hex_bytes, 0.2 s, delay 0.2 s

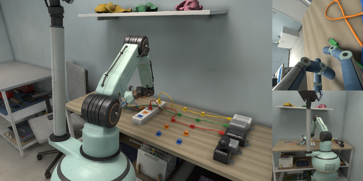R -150 570 1186, -85 48 23, 47 88 -13, 34, tips 0 29 102, 20 12 147, -20 12 147. Base. Camera 622, -1 37 93, 100 3 0

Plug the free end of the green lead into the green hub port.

8D78448077717D67EEC3F800800800800800800800800800800800800
